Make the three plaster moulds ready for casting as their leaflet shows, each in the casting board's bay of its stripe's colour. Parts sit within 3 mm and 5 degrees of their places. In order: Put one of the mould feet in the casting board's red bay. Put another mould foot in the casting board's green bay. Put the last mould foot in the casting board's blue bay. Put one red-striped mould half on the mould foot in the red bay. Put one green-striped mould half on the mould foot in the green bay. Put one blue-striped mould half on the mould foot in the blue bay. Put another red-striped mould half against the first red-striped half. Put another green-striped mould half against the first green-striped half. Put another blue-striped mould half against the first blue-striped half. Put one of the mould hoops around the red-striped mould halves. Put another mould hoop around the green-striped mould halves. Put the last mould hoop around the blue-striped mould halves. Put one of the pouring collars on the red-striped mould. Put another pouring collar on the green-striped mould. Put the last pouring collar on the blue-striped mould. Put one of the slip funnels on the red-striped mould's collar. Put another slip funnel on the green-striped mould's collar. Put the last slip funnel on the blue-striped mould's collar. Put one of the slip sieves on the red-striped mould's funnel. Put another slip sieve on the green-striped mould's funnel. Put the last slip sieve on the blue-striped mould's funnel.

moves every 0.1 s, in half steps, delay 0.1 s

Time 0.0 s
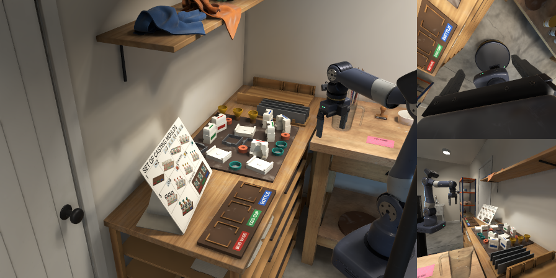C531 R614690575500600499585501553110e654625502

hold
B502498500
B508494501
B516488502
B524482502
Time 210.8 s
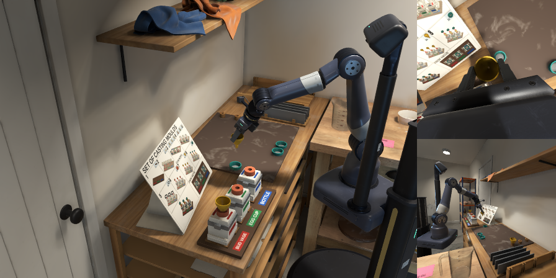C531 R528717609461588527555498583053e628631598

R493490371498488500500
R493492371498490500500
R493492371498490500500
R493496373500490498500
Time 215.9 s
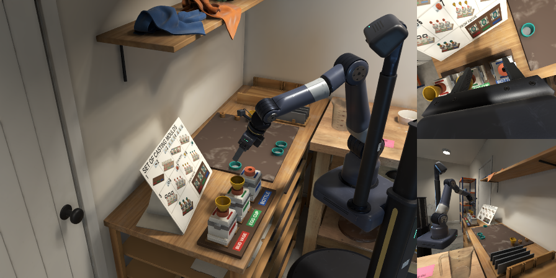C531 R530714583464591520549500587072e627631591

R523518626499510494500
R525518626497512495500
R525518626497512495500
R525516626499512496500
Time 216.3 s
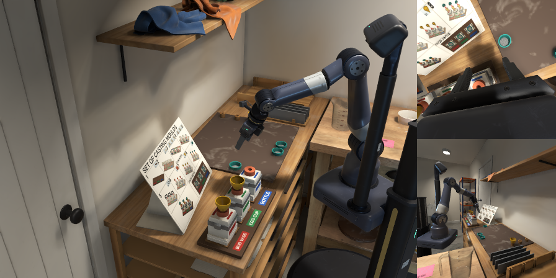C531 R535718610469593521556500583072e630630599

R523518626499512496500
R525518626497514495500
R525518626497514495500
R525518626497512495500
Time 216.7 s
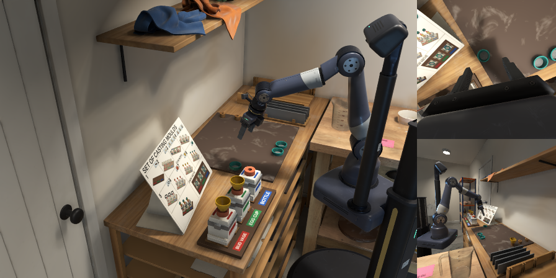C531 R540722637475594521563500577072e629630607

R525518626497512495500
R525518626497514495500
R524518624497514497500
R525518626497514497500
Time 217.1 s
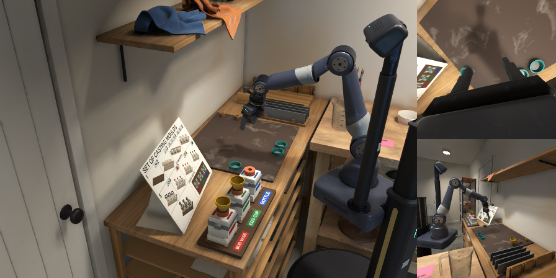C531 R545727663480596520570500571072e624634617

R525518626497512495500
R524518624497512495500
R524518622497512497500
R526518623497512497500
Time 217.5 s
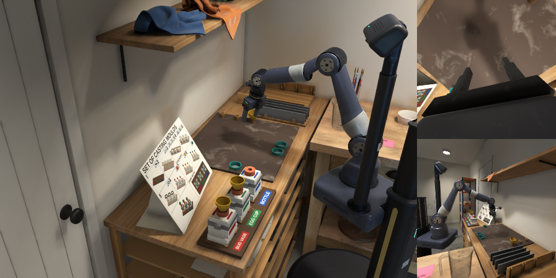C531 R551731694485597518577500564072e619640631

R524520622497512497500
R524520624497512497500
R524522622498510498500
R524524620498508498500
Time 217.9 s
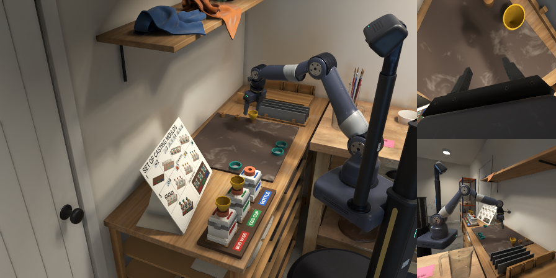C531 R555735717489598516582500558072e615652648

R522524612498508498500
R521524598500508498500
R517524578500506500500
R512522555500504500500
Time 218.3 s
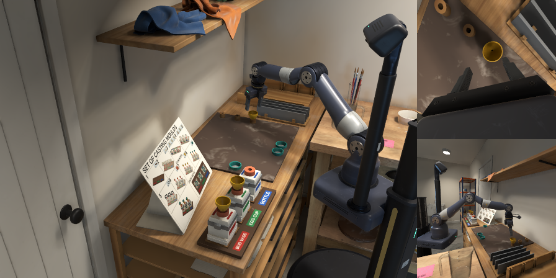C531 R559741739491599514584500554072e613668662

R507520533
R505510515
R503502503
hold
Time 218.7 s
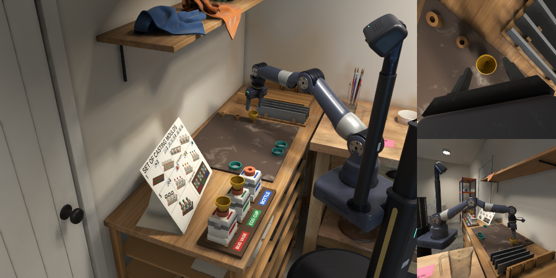C531 R560744743491599514585500553072e612673666

hold
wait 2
R502498498
R501498496
hold
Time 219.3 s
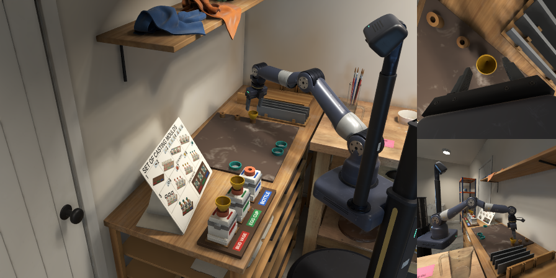C531 R560744743491598515585500553072e612673665

hold
hold
R502512498
R501526496
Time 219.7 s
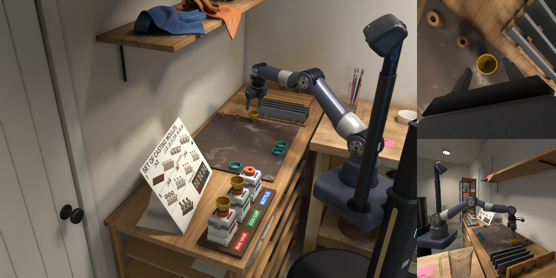C531 R560745743491598515585500553072e612673665

R501538496
R502538500
R502528500
R502514500
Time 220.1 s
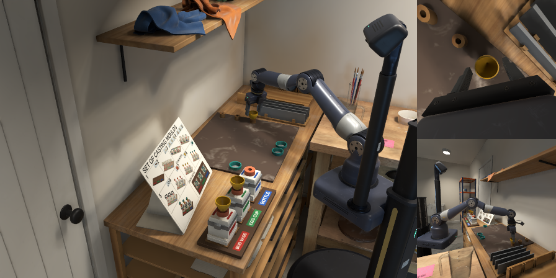C531 R560753743491599515585500553072e611675666

R502504498
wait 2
R502498500
R502498500500500500460
R502500500500500500460
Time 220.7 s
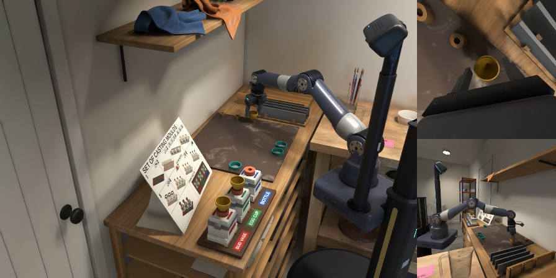C531 R560753743491599515585500553072e611675666

R502498500500500500460
R502498500500500500460
R502498500500500500460
R502498498500500500490
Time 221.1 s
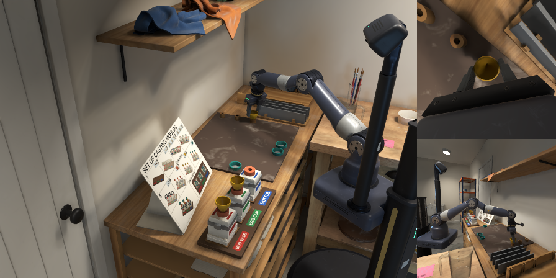C531 R560754743491599514585500553053e611676666

R502498498500500500490
R502498500500500500490
R502498500
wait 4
R502480498
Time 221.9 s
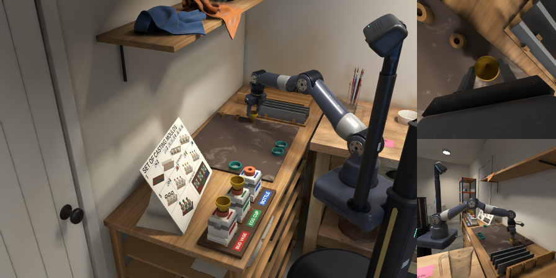C531 R560754743491599514585500553053e611676666

R500458492
R498434474500498500500
R496422454500496500500
R493418428500496500500
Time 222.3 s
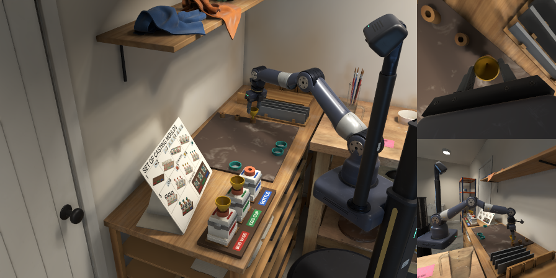C531 R559743739491599515584500554053e613667661

R490428406500494500500
R489442392500490500500
R488454386500488500500
R487464382498488500500
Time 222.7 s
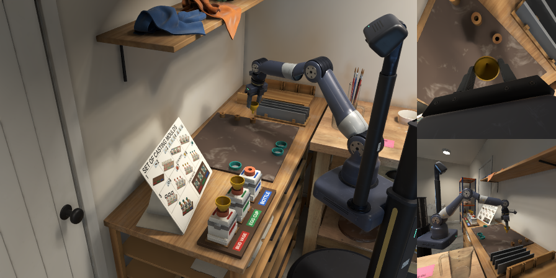C531 R556729718490598515581499559053e616650646

R486472378498488500500
R486478378498488500500
R488482378500488498500
R488484378500486498500
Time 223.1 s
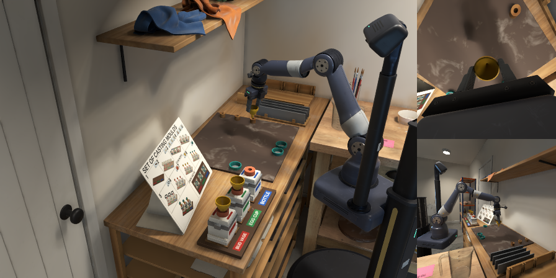C531 R553724692489598514575500566053e621639630

R488486378498484500500
R486486376498484500500
R486488376500484500500
R488488378500484500500
